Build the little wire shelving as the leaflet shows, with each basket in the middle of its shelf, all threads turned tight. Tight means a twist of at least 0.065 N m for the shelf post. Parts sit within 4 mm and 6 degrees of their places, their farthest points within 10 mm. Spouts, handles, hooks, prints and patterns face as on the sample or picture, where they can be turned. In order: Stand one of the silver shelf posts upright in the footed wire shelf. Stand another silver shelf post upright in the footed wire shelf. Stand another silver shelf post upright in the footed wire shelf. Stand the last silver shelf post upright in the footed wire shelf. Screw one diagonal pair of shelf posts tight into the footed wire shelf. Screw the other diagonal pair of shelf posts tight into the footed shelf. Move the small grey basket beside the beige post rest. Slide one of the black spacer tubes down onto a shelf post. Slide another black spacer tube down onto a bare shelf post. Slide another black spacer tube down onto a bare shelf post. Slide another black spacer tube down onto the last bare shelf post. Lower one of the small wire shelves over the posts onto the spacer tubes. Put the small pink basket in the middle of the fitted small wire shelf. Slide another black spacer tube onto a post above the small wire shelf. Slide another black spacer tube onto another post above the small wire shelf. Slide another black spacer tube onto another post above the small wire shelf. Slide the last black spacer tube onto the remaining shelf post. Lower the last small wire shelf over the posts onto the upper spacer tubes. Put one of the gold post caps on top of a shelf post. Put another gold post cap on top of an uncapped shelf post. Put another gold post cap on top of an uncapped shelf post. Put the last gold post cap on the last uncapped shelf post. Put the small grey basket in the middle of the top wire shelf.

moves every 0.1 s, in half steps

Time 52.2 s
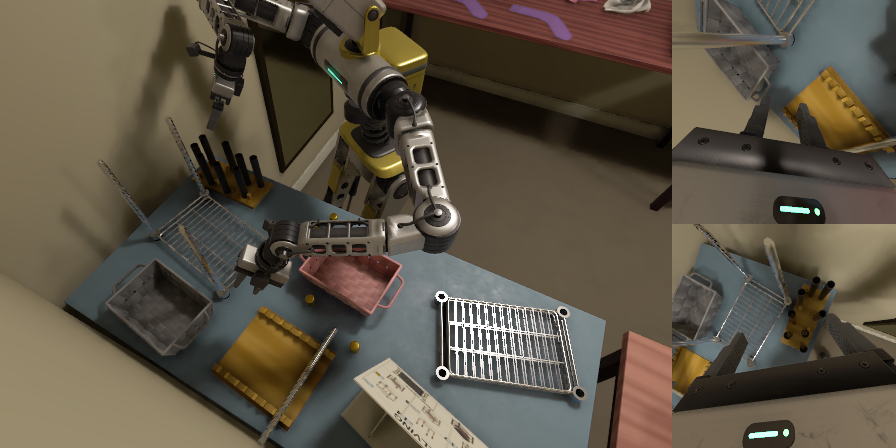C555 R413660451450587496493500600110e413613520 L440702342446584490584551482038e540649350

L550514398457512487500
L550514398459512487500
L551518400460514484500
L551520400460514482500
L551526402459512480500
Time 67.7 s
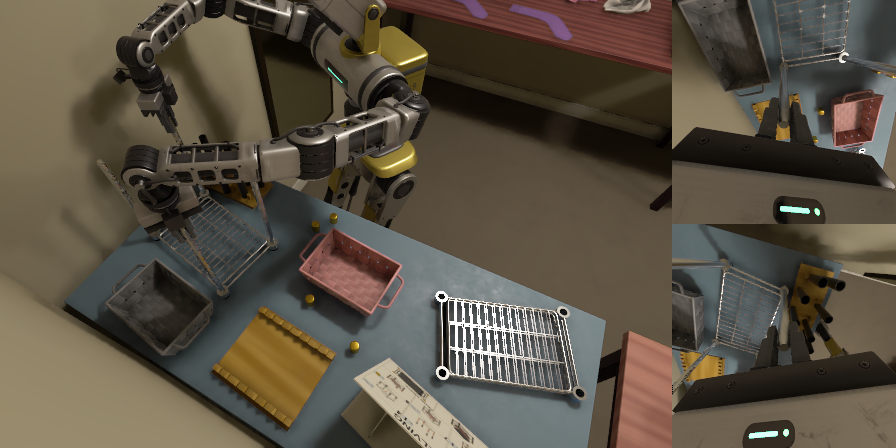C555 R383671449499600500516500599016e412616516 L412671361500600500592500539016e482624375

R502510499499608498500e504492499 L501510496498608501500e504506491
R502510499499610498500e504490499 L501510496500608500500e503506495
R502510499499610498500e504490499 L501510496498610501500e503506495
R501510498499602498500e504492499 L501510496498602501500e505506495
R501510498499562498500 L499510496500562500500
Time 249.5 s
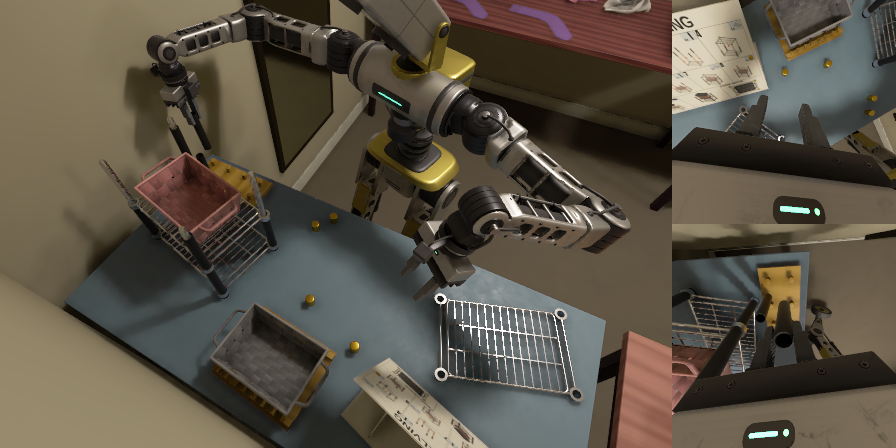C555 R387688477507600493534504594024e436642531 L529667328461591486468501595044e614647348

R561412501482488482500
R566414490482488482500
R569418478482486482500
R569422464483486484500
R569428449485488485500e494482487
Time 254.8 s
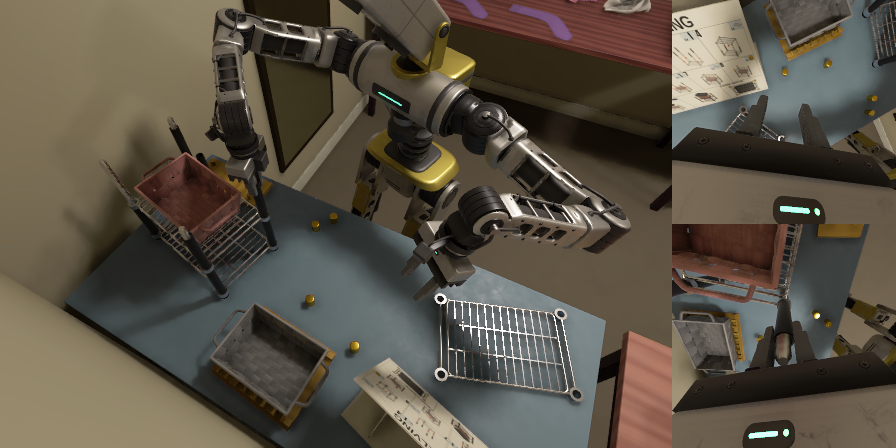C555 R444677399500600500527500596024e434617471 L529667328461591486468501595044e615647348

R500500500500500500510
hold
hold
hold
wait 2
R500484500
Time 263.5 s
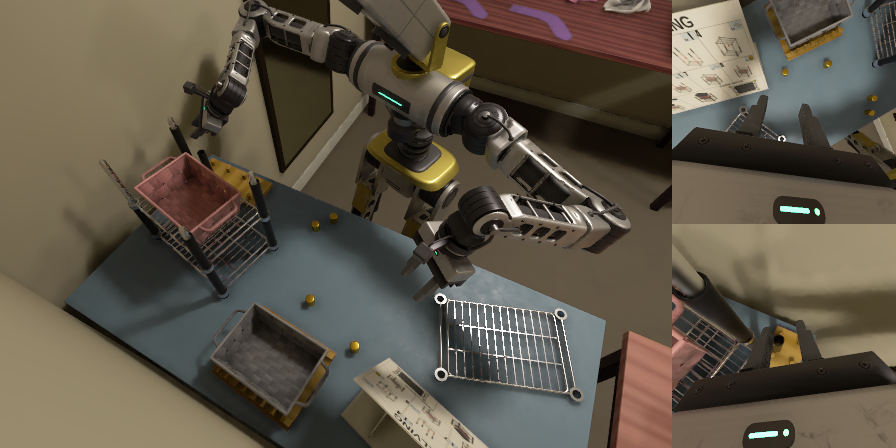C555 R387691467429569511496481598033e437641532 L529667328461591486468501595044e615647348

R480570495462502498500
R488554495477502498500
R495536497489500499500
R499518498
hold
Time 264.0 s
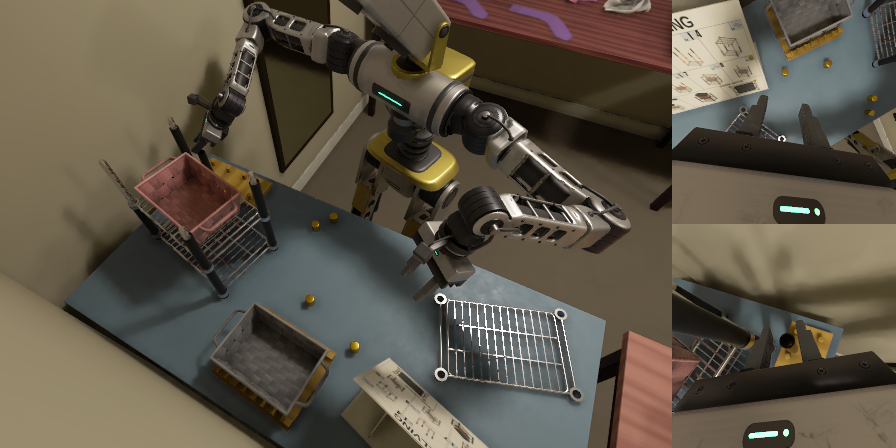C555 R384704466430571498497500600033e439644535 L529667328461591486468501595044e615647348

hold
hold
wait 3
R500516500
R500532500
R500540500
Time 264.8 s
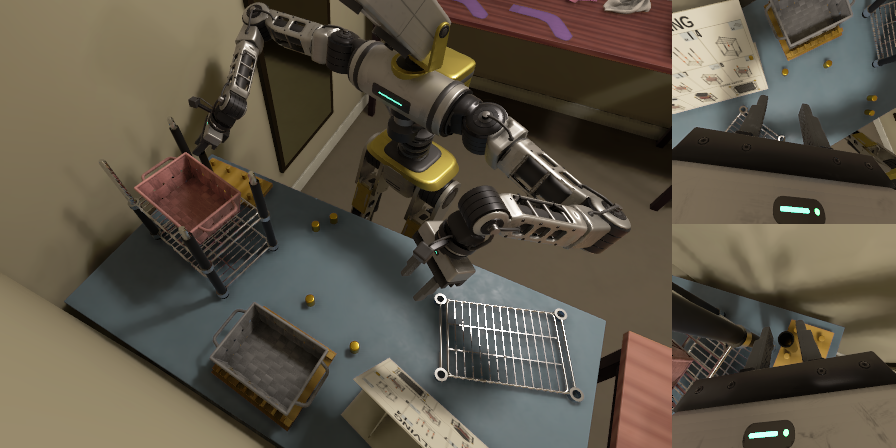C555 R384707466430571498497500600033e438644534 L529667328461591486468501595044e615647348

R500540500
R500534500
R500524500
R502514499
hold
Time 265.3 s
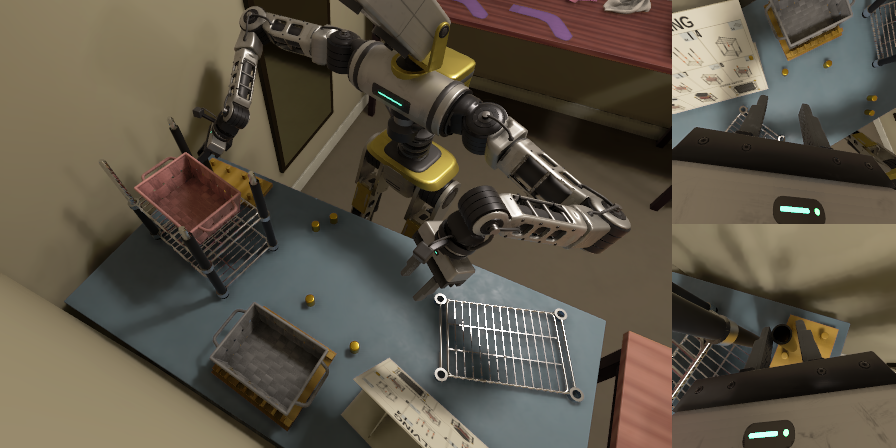C555 R384715466430571498497500600033e437646531 L529667328461591486468501595044e615647348

R500500500
R500498500501500502487
hold
hold
hold
hold
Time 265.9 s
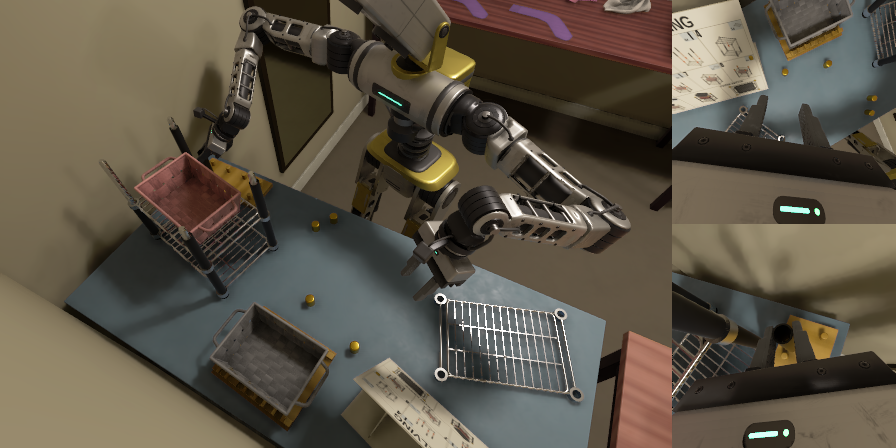C555 R384715466429570498497500600024e437646531 L529667328461591486468501595044e615647348

R500500500499500498496
hold
hold
R500484500
R500466500
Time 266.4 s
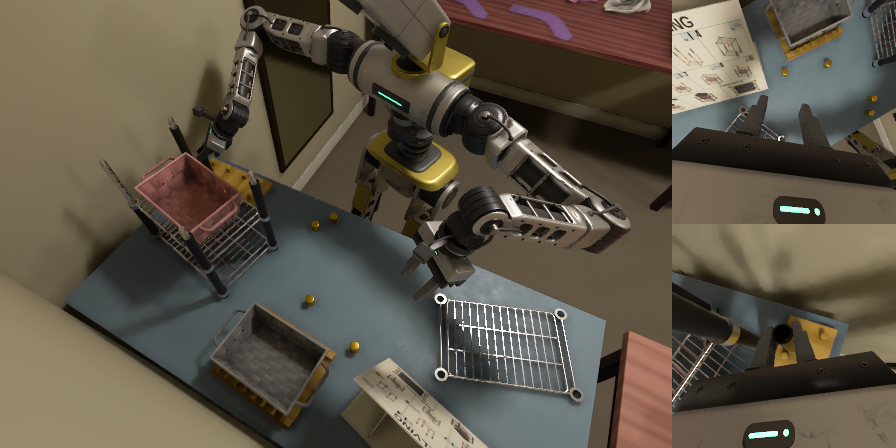C555 R384713466430571498497500600024e437645532 L529667328461591486468501595044e615647348

R500446500
R499432504501502502500
R496416514505504503500
R494404523509504504500
R490396524512504505500
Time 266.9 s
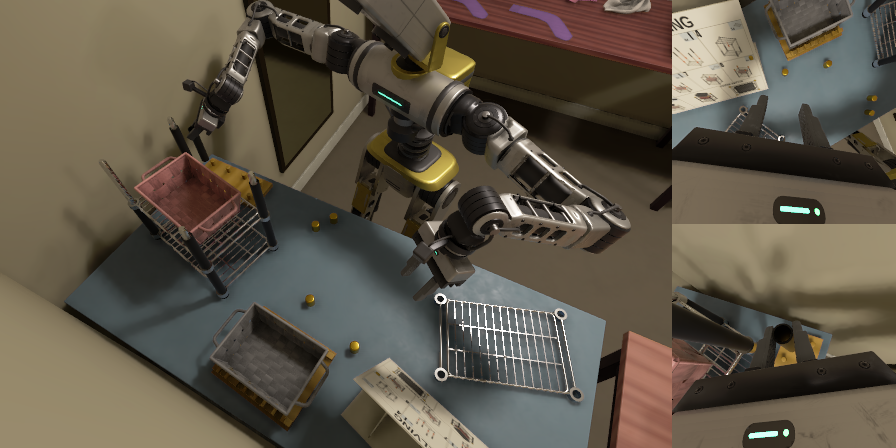C555 R383690470428570502499495600024e441644537 L529667328461591486468501595044e615647348

R485394519514506506500
R478396502516506506500e485474475
R470398482516504506500e474460460
R466404462514500504500
R464414448511498503500
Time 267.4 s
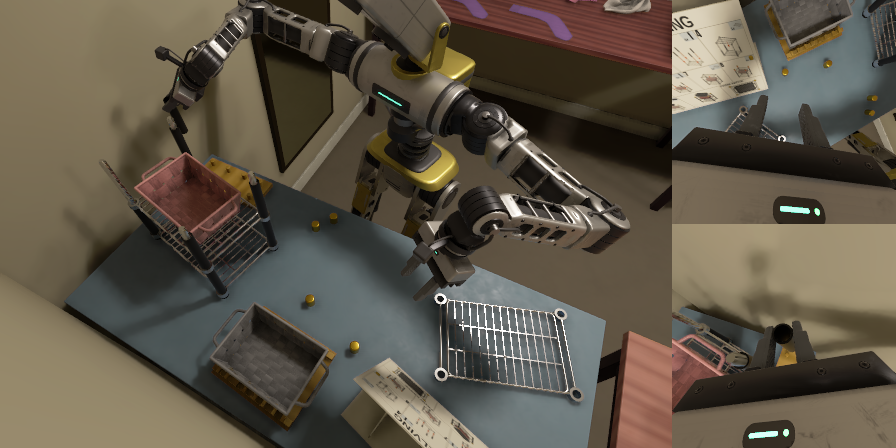C555 R376662465425565514502482598024e436636529 L529667328461591486468501595044e614648348

R463424436507494502500
R462430426504492501500
R462434419502488499500
R463440415499486498500
R461444415497486497500
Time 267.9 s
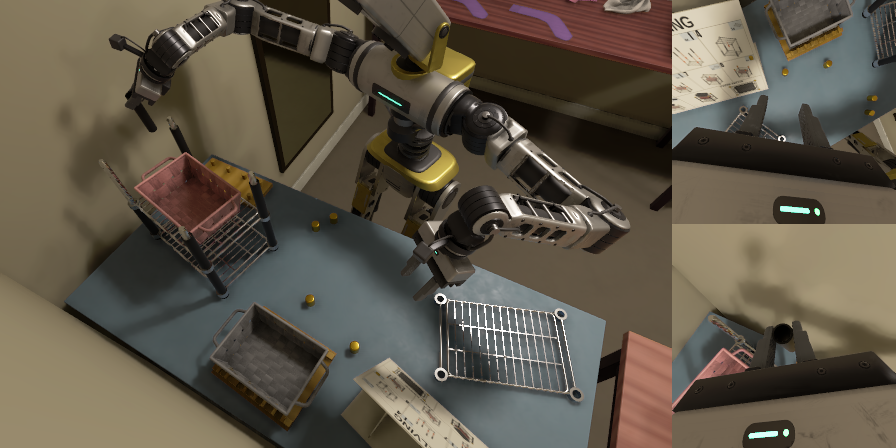C555 R366646446425566509494479598024e430625508 L529667328461591486468501595044e614648348

R460446412495484497500e498466420
R460448410493480496500e502470418
R460448412490476495500e506476417
R461452415488474493500e510482420
R462456424486474494500
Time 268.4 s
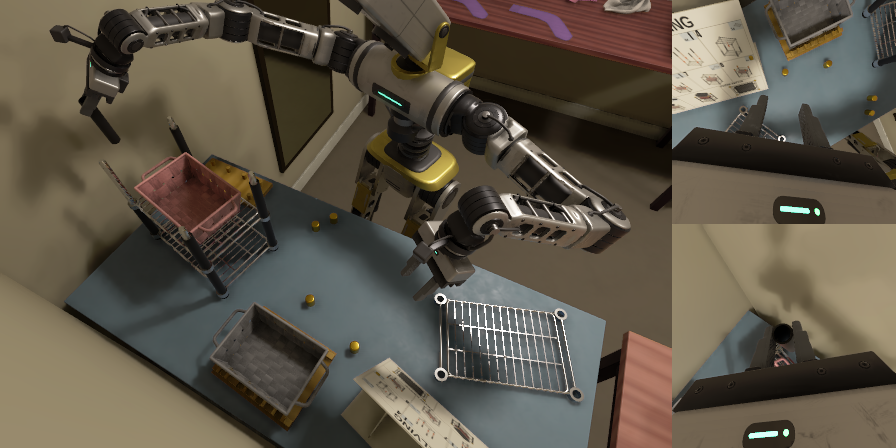C555 R356631422429570490473487596024e431617485 L529667328461591486468501595044e614647348

R466472439484476494500
R471488456484476494500
R481508476489484497500
R491520492494492500500
R496516499
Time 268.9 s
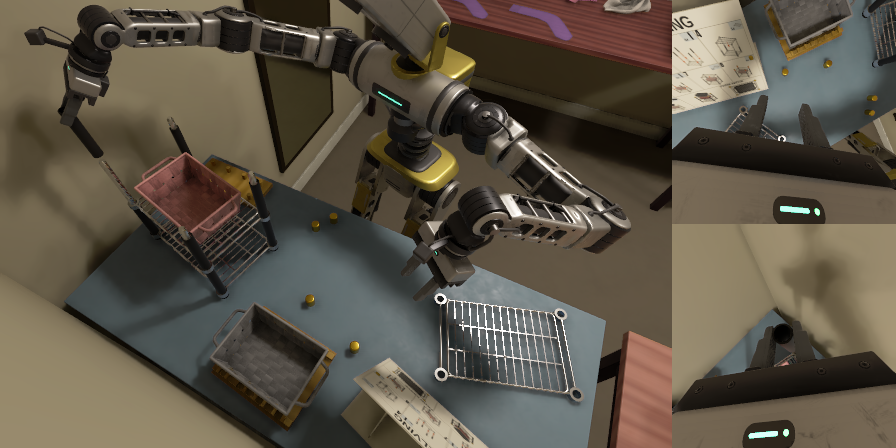C555 R350630411436571470457500590024e433618474 L529667328461591486468501595044e615647348

hold
R500500500
hold
hold
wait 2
R500510500
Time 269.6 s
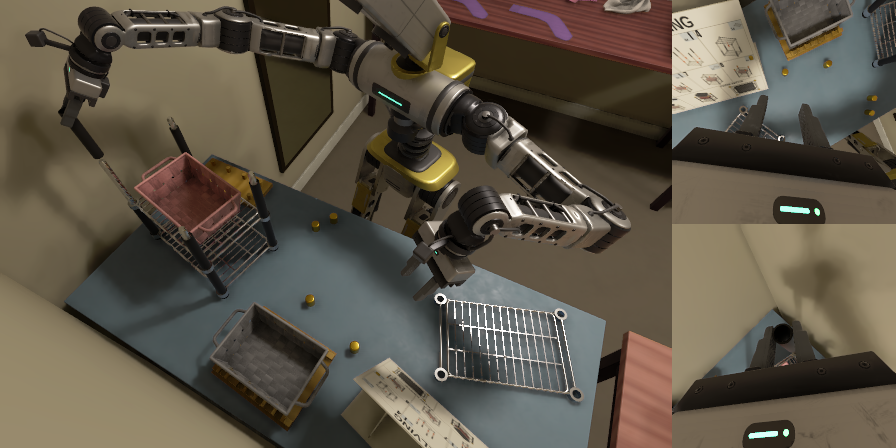C555 R349630411436571469457500590024e432619475 L529667328461591486468501595044e615647348

R500520500
R498526501
R498530501
R500538500
R502550499
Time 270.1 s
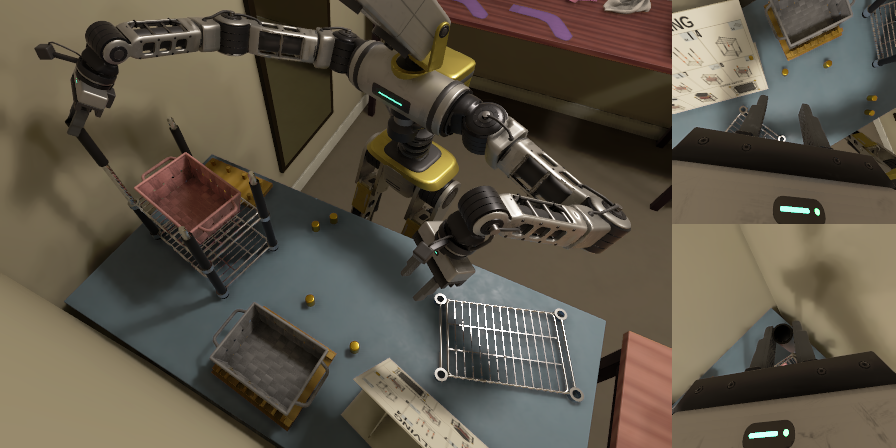C555 R349637411436570469457500590024e430623479 L529667328461591486468501595044e615647348

R500566500
R500578500e491526526
R500584500
R500586500
R500582500
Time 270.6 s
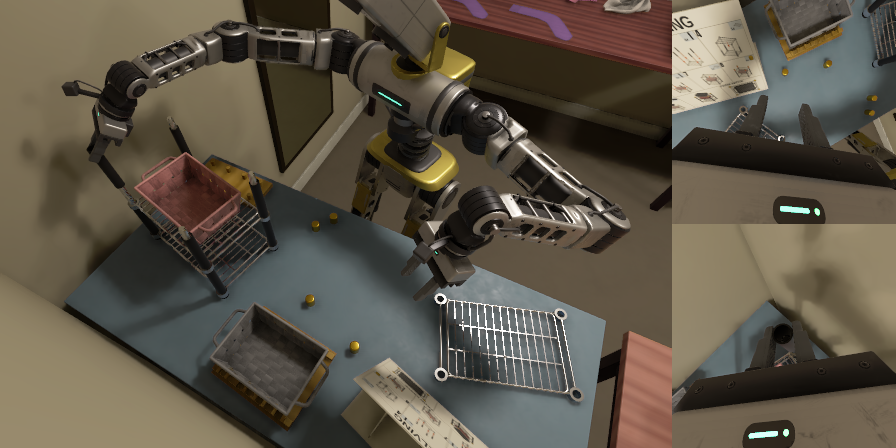C555 R349660411436571469457500590024e427632485 L529667328461591486468501595044e615647348

R501572502
R502556501
R500540500
R500530500
R500524500
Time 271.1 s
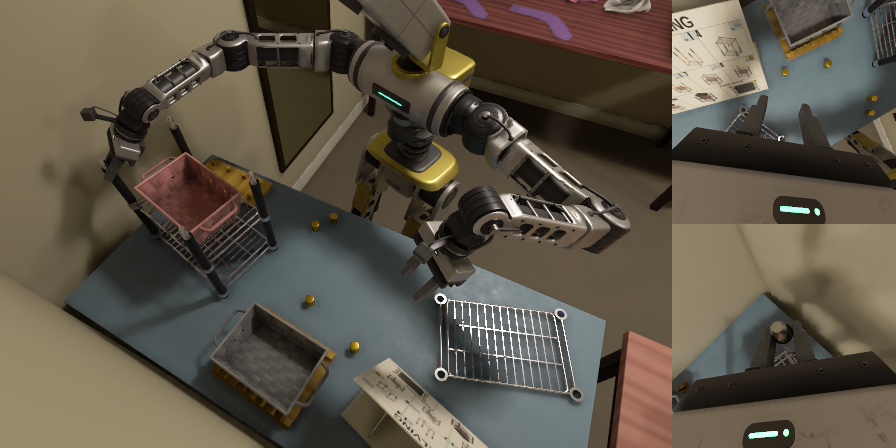C555 R349674411436571469457500590024e426638487 L529667328461591486468501595044e614647348

hold
R502504501
hold
hold
R500500500500500500500
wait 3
R500500500500500500510
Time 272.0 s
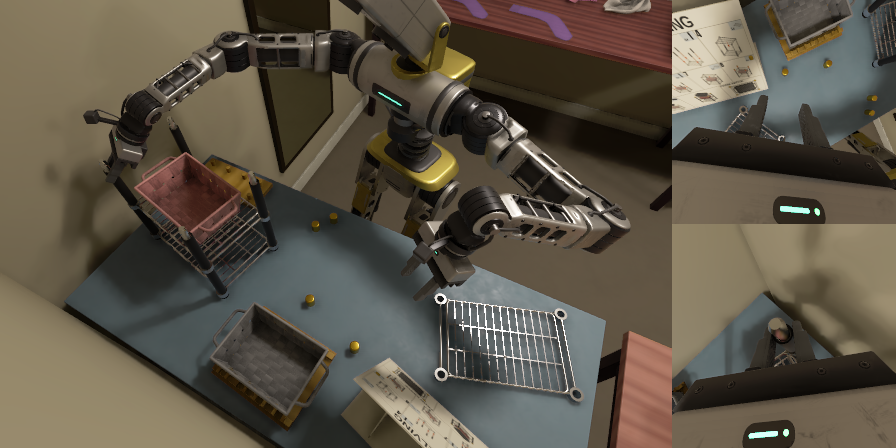C555 R349676411436570469456500590024e426639487 L529667328461591486468501595044e614647348

R500500500500500500509
hold
hold
hold
hold
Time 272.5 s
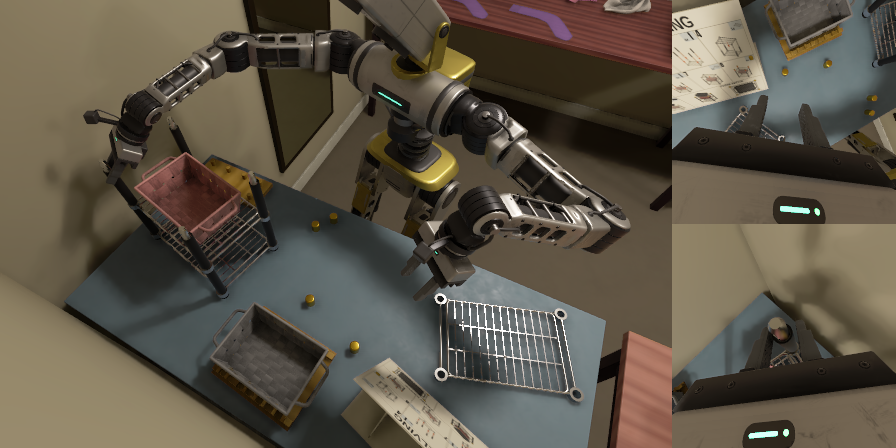C555 R349676411436570469456500590033e426639487 L529667328461591486468501595044e614647348

R507492504499500498500
R517484510
R527472515
R534462517
R541454520
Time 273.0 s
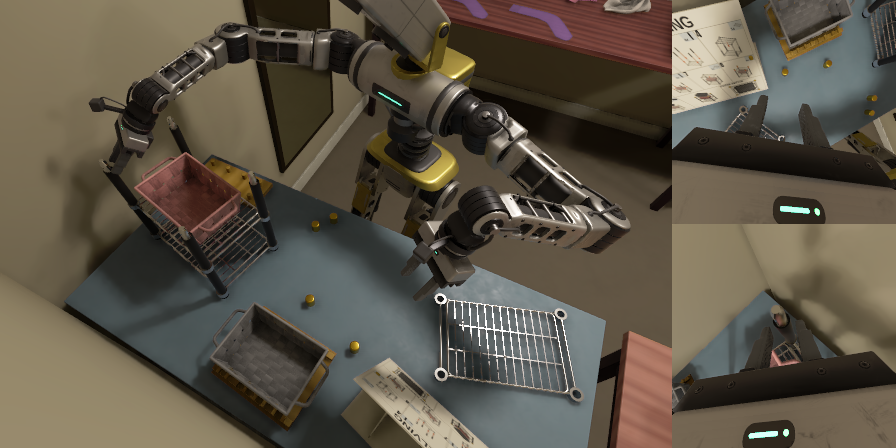C555 R355670414436571469456500590033e426636493 L529667328461591486468501595044e614647348

R543450521
R541452521
R537458521
R528468517
R520478511
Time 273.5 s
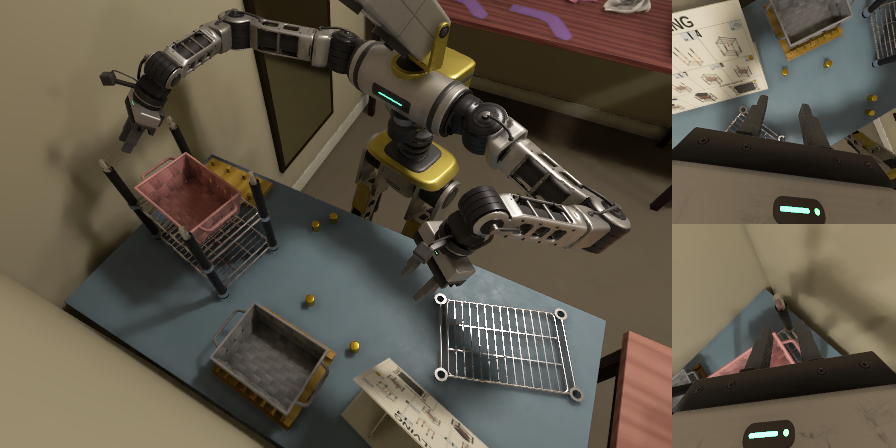C555 R365658420436571469457500590033e427633502 L529667328461591486468501595044e614647348

hold
hold
hold
R500500500
B500500501
B501500507
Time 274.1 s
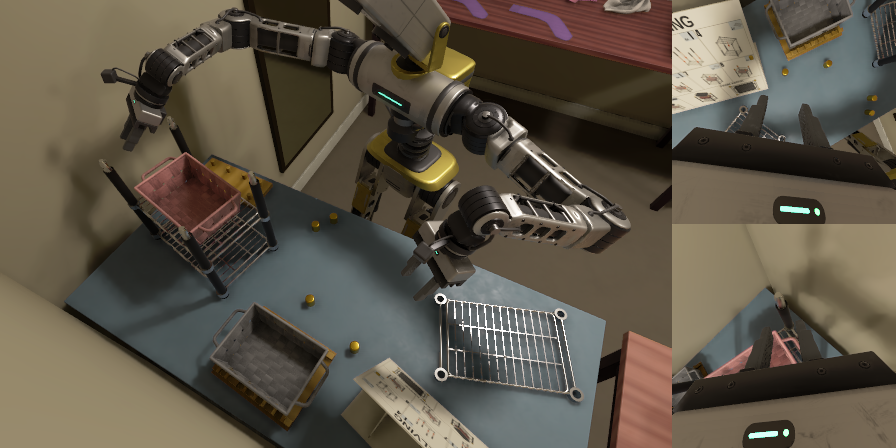C555 R367657420437571469456500590033e427632503 L529667328461591486468501595044e615647348

B502500519
R501500496 B502500533
B503500545
L504500499 B504500555
R499500498 B505500563
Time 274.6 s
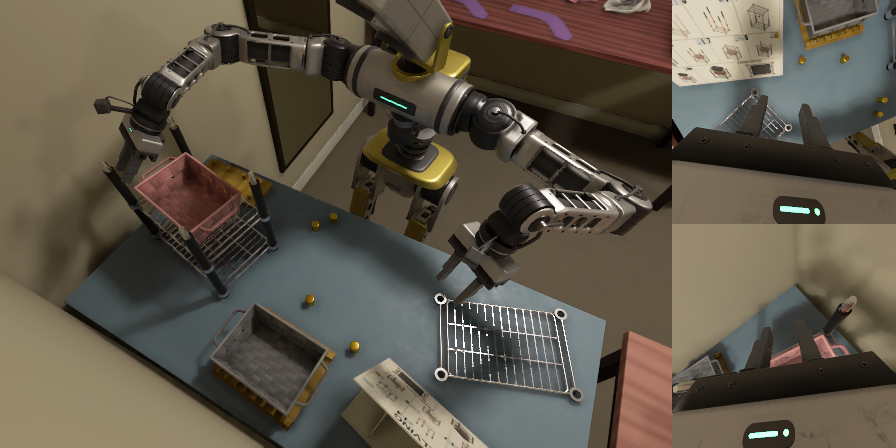C555 R374656389442571459442500582033e422632485 L550667325464591480453501588044e629647357

B506501569
B506501572
R502500499 L502500499 B505500572
B505500570
B505500565
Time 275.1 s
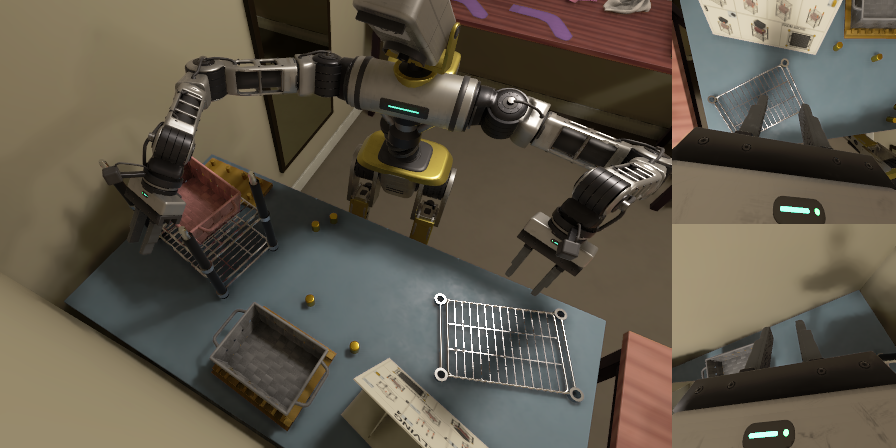C555 R399656343456571445422500563033e418632447 L585667329470591471431501572044e652647381

B505500557
B504500547
L498500501 B503500536
R499500502 B501500523
R497500503 L498500501 B500501510
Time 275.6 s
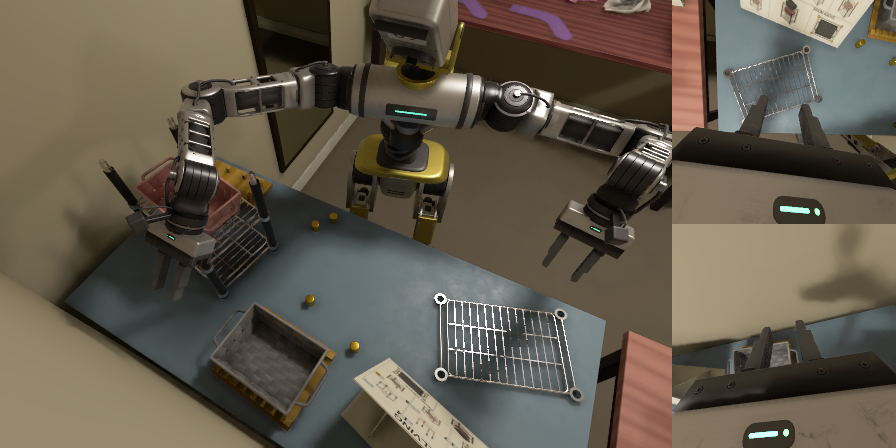C555 R416657321464571439414500551033e421632424 L602667334475591467421501562044e663647398

L496500499
hold
hold
hold
hold
R513506502 L506512492
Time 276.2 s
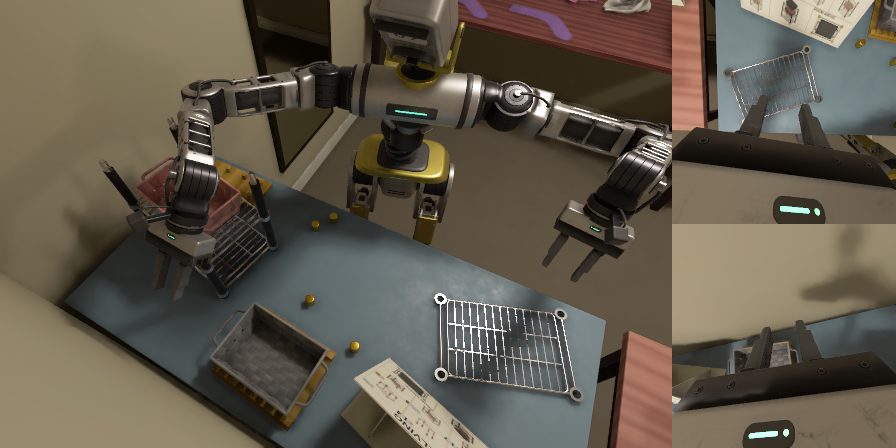C555 R416656322464571439414500551033e421632424 L602667334475591467421501562044e663648397

R531514506 L513526480500498500500
R553524510502496501500 L522544467502492501500
R570532513506494500500 L531558456506484500500
R586538517509492502500 L540566443508474500500
R595538519511488501500 L544570435510462499500
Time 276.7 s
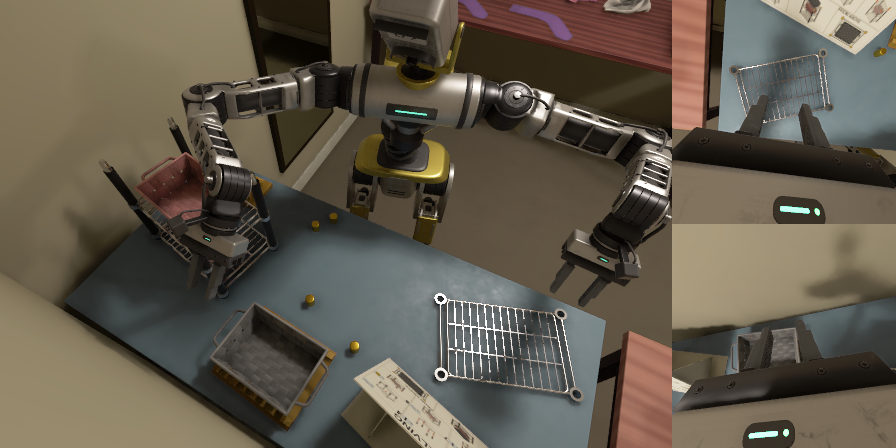C555 R429662324465572440413498548033e421634423 L608678325478592468416499554044e662650396

R599538520513484501500e512494478 L547570432514450498500
R601538519515482502511 L549568432514440498500
R601538519515482502500 L551568431512432499500
R599538520515482502500 L552568433512428497500
R600536521515480500500 L548572436509426495500
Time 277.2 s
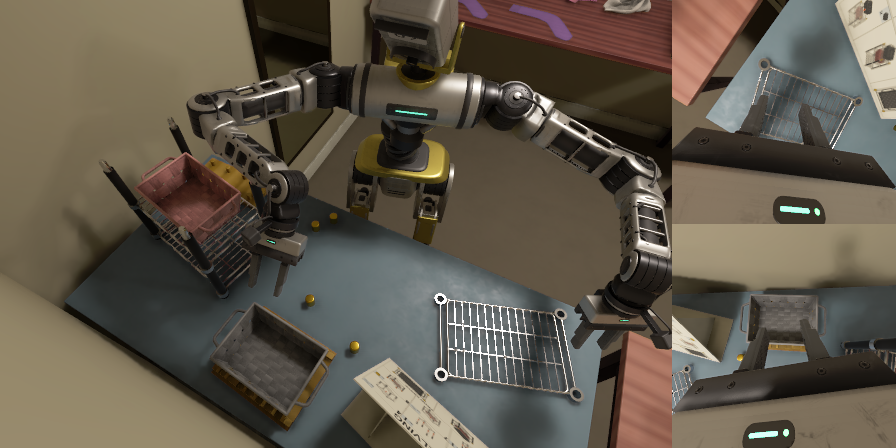C555 R460674331473580446406490532044e426634415 L623699305497596474400496496044e653658385

R600536521515478500500e530496460 L545574437505428495500
R602536521515476502500 L540582445501438496500
R602536521516476499500 L535586455498448494500
R600536521516476499500 L526584468498462494500
R599536520515476500500 L515576479498476499500e465518481
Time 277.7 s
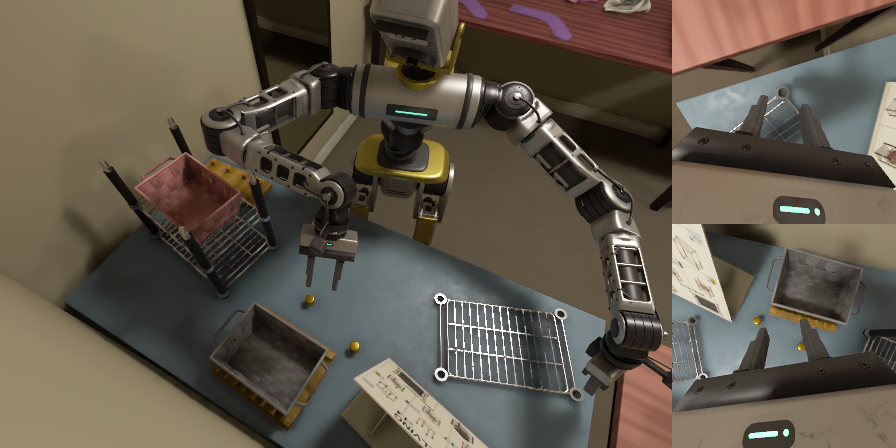C555 R488684337484587453401486508044e436634403 L633722292514597479416501446044e639667374

R602536521514474498500 L507558490498488499500
R602538521514474498500 L503538495
R600538521512474499500e555512459 L499520498
R600540521512474497500e556512463
R598540522512472497500
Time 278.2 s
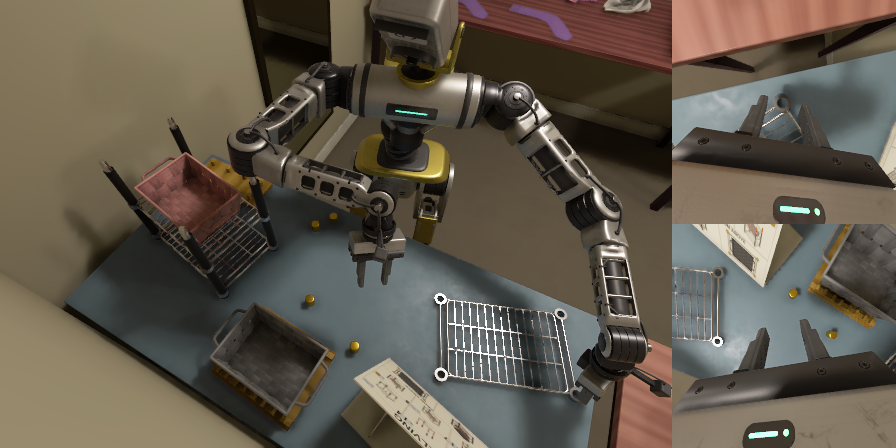C555 R516695343496592462402488482044e451638391 L634732290516597479419501441044e635669372

R597542520512472497500
R597544520510474497500
R597546520509474495500
R593548521509474495500
R591554520509476495500e566532485
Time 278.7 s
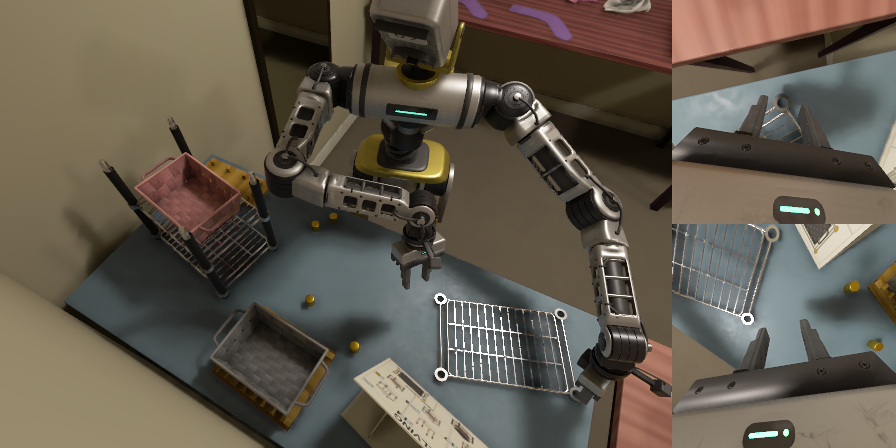C555 R540706348506595471409493459044e469647383 L634731290516597479419501441044e635669372

R587562519507478496500e566534490 Le500498500
R578568517505478496500e563542495
R560570514503484497500e548548501
R542564509503490495500e534536503
R522554504501494498500e522532504
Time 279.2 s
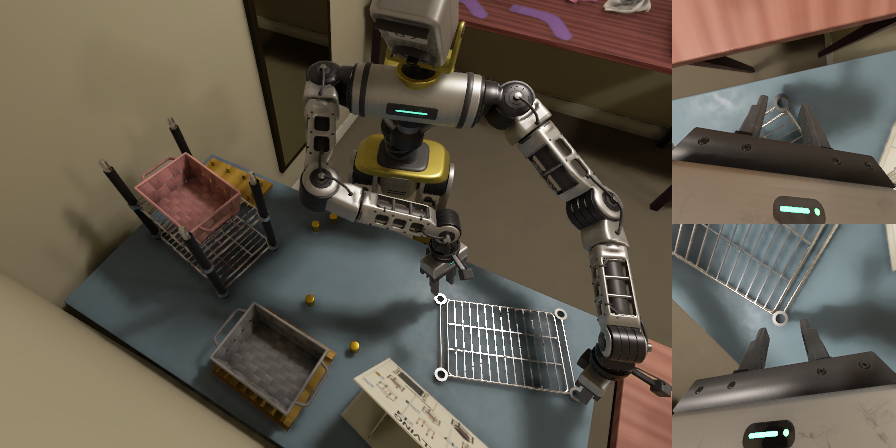C555 R562726353514597479418500442044e485657382 L634731290516596479419501441044e635669372

R509536502e509520504
R502518501
hold
hold
hold
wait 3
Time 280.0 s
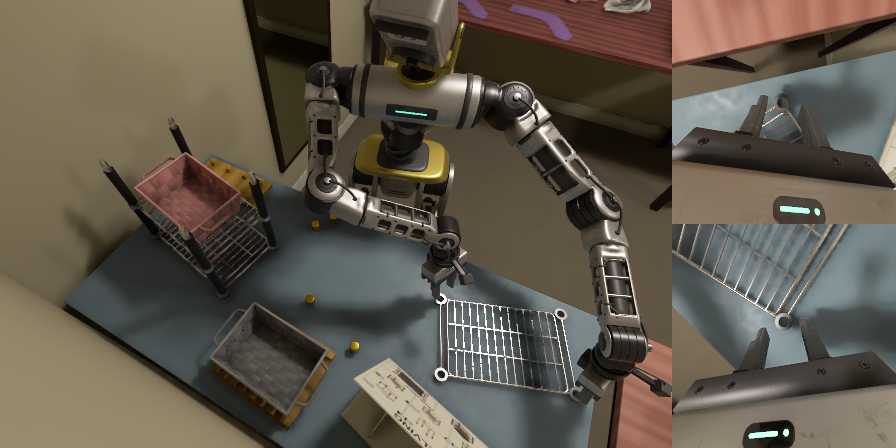C555 R563731354515597479419500441044e487660383 L634731290516597479419501441044e636669372

R500512500 L500512500
R500526500 L500526500
R502540501 L498538501
R502548501 L498544501501502502500
R500542500 L500540500
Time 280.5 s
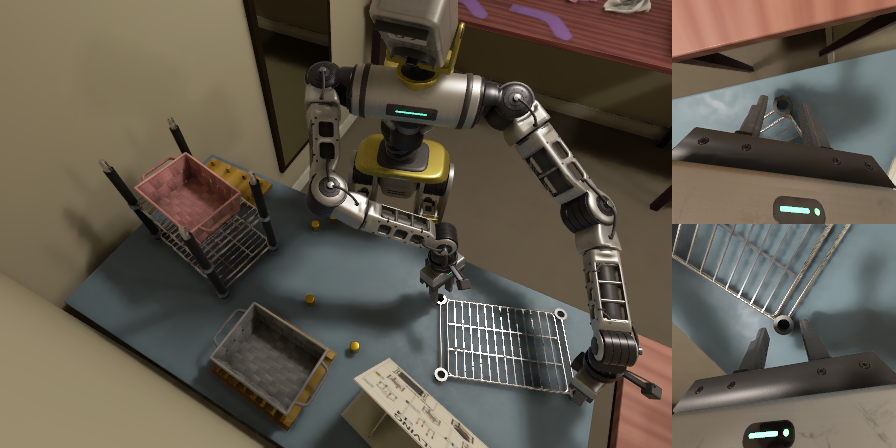C555 R563737354515597479419500441044e488665384 L634738290516597479419501441044e633672372

R500530500 L500532500500500500500
R500524500 L500524500
R500520500 L500518500
hold
L500502500
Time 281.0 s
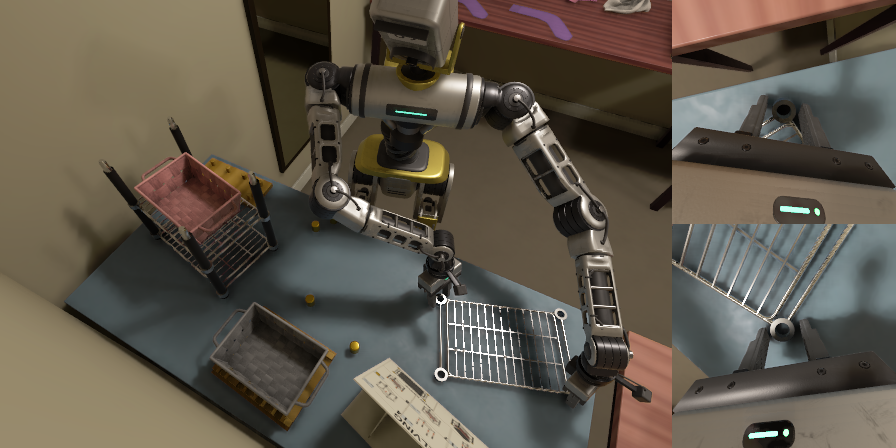C555 R563745354515597479419500441044e489668385 L634745290515597479419500442044e630674371

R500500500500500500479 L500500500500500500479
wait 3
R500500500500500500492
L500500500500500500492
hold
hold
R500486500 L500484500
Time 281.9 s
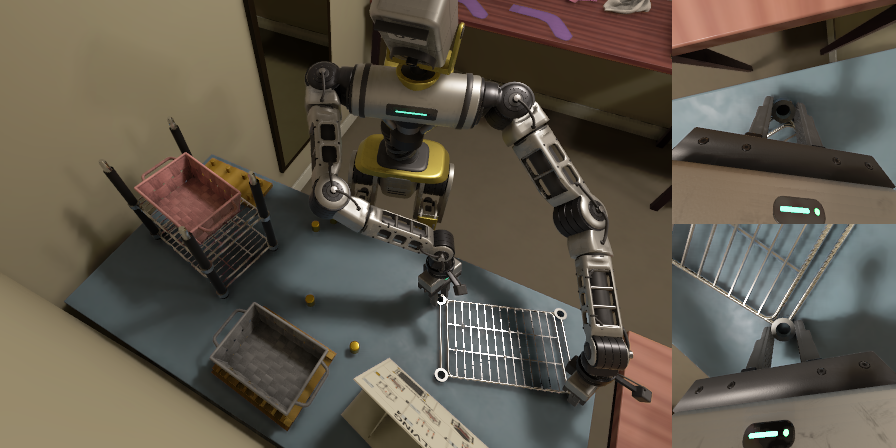C555 R563745354515597479419500441030e489668385 L634745290515597479419500442030e630674371

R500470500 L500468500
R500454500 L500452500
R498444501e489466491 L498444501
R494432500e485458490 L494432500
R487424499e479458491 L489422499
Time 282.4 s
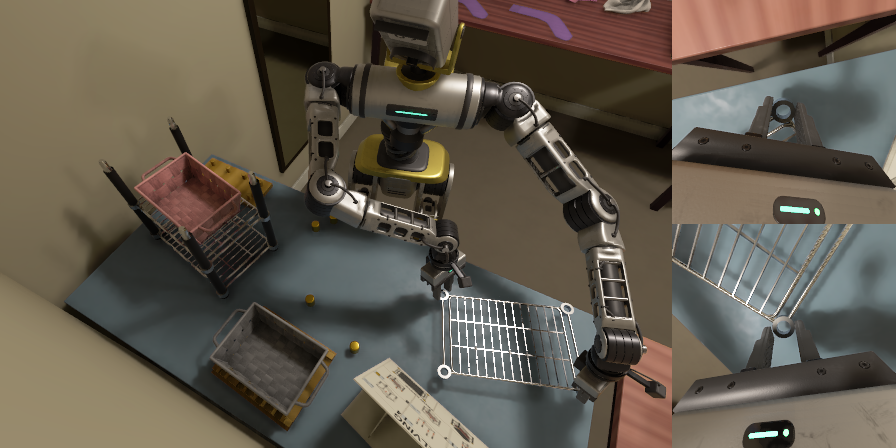C555 R563732353515597479419500441031e486661383 L634732290516596479419501442031e635670373

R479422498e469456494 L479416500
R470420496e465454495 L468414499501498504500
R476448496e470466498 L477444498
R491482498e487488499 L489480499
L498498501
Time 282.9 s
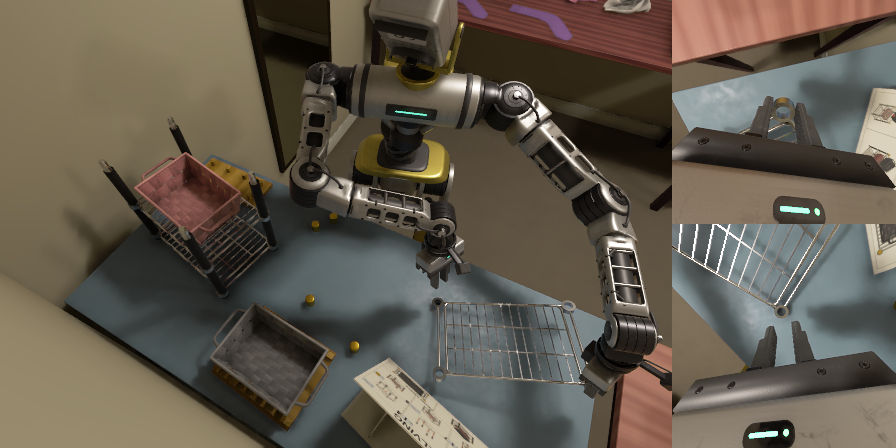C555 R557716353515597479419500441022e480652382 L629717290516596479419501442030e637665372

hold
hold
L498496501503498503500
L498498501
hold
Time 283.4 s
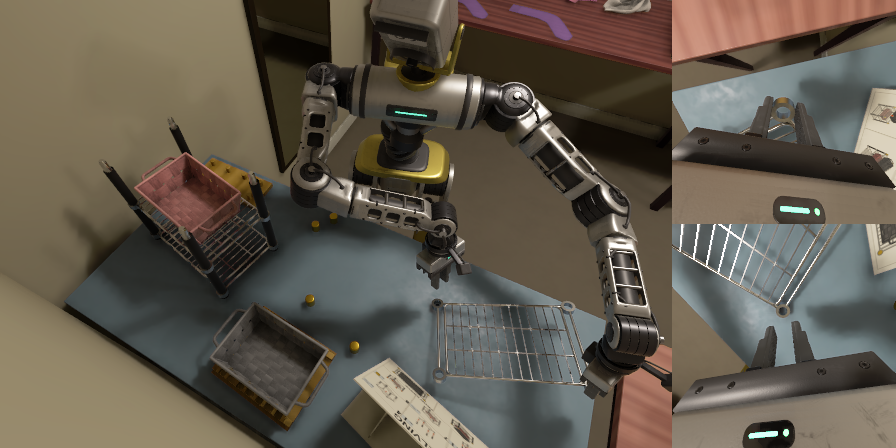C555 R557716353515597479419500441022e480652382 L629717289515597479419500441030e636665371

hold
R504514499500500500522 L502512499
R505530496 L505530496
R507540494500498500500 L509546495
R508544491 L509554495497498497500
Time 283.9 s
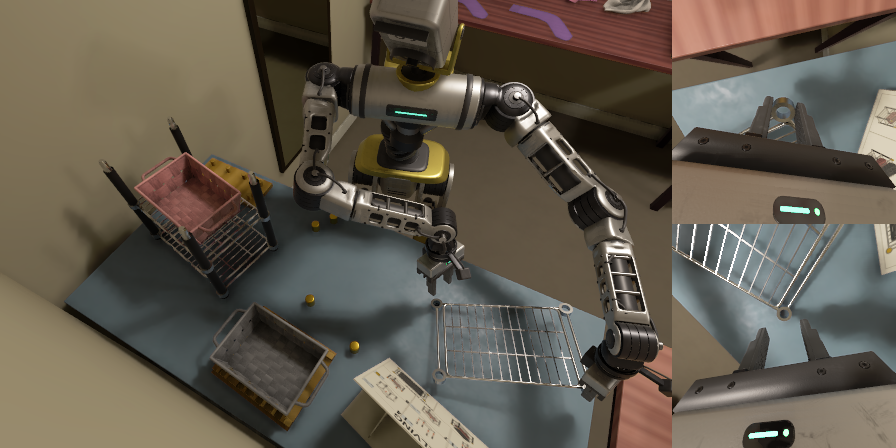C555 R558722352515597479419500441044e482655382 L630723289513597481419499441031e634667371

R510548491500498500500 L510556499
R510546491499498498500 L510558499497498497500
R509538493 L510558499
R505530496 L510552497
R501516498 L510540497497500497500
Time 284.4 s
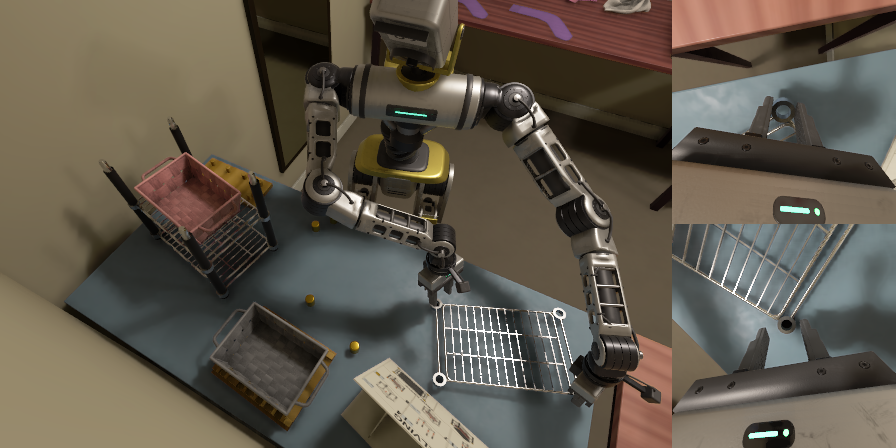C555 R561733350516597479420500440044e485662383 L632739289514597481421499439031e630672370

L507526496
R500500500 L505518495
L505516495
L503508497496500495500
L503500497
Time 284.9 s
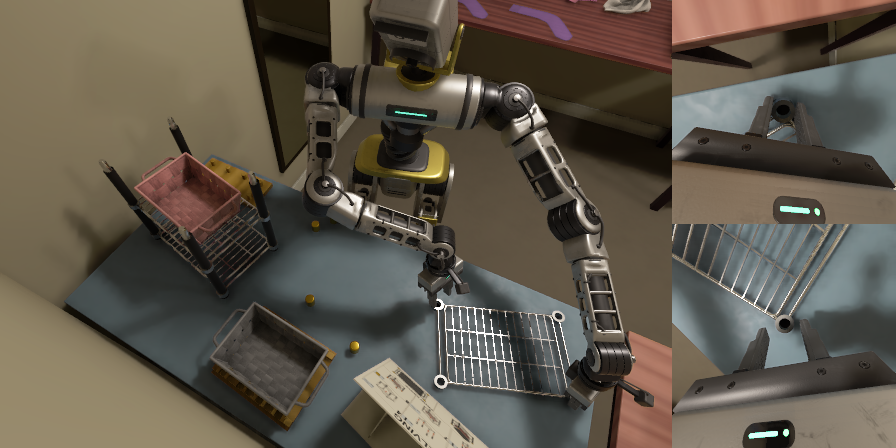C555 R561734349516597479420500440044e486663383 L633745288515597481421500439030e626674369

L501498498495500495500
L501498498
hold
hold
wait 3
L501498496
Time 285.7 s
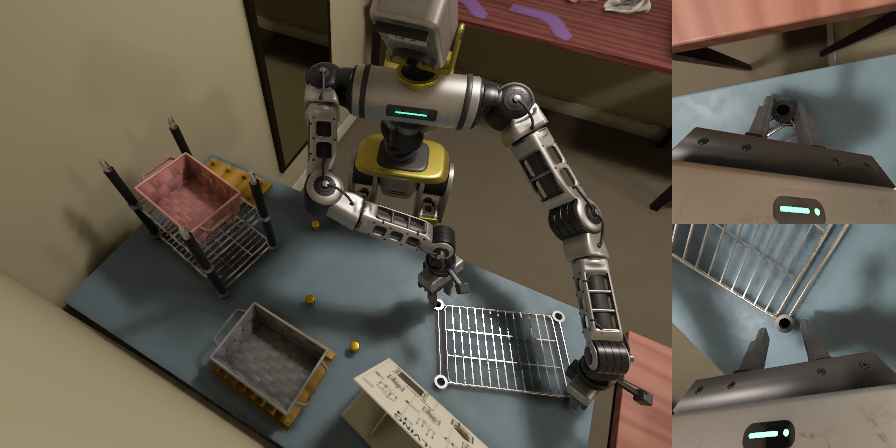C555 R561734350516597479420500440044e486663383 L633745288515597480421500439030e627674369

hold
hold
L503498497497500497500
hold
R500502500
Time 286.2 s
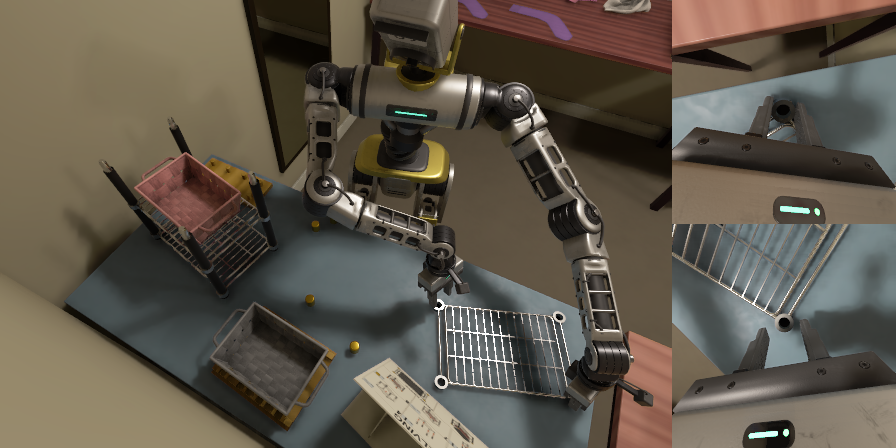C555 R561734350516597479420500440044e486663383 L633745288516597480421500439030e626674369

R501516502 L501500498497500497500
R501530502
R501538502e509514504
R500538500
R500532500
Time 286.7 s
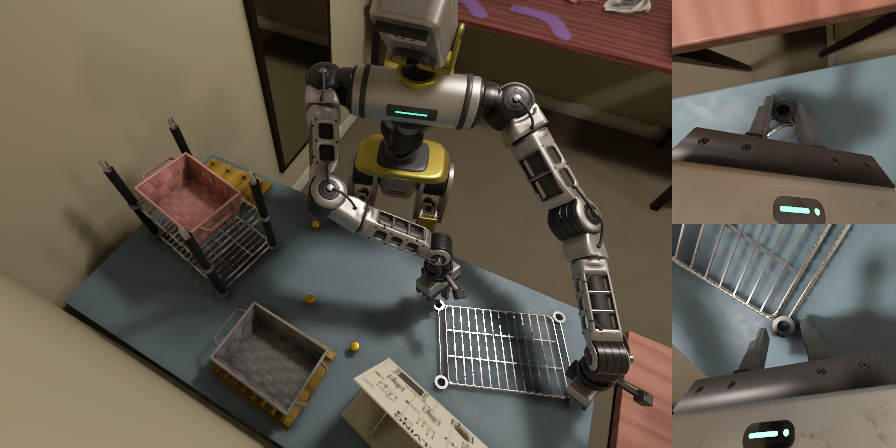C555 R561743350516597479420500440044e487666384 L634745288516597480421500439030e626674369

R500524500
R500512500
hold
hold
R501500502500500500479
hold
